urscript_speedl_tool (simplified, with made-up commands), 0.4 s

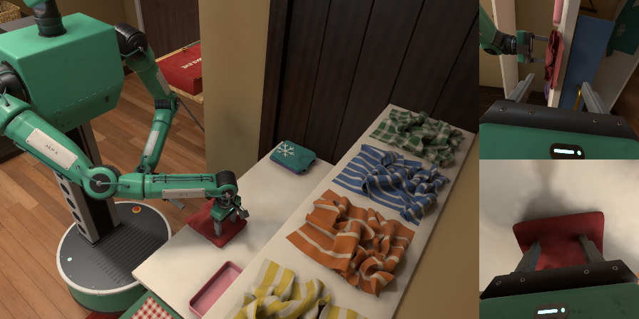R -23 1005 796, 0 100 1, -62 0 -79, 70. L -205 1031 946, 79 4 -61, -2 100 3, 85. Base. Camera 1812, 2 66 75, 100 -3 0

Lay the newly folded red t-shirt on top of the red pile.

right: speedl(in_tool([0.000, 0.001, 0.007, 0.00, 0.00, 0.00]), a=5)
right: rq_move(92)
left: speedl(in_tool([0.000, 0.000, 0.000, 0.00, 0.00, 0.00]), a=5)
left: rq_move(58)
set_base([0.000, 0.000, 0.000])
